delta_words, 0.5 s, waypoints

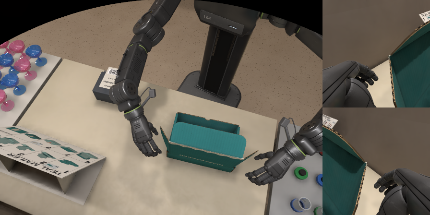R -29 760 292, 45 89 -13, 10 -19 -98, 61, tips 13 2 104, 18 76 105, 4 77 105, -10 77 102, -24 78 91. L 277 760 208, -47 88 11, 55 20 81, 61, tips 13 -3 104, 18 -76 105, 3 -76 105, -11 -77 102, -23 -78 91. Base. Camera 942, -2 87 49, 100 2 0

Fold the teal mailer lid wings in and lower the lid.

R right 50 down 1 away 2 close 18t500508500i500490500m500492500r500491500l500488501 L left 39 down 1 away 28 tipaway 0 close 16t500492500i500508500m500507500r500508500l500510501 B500500500
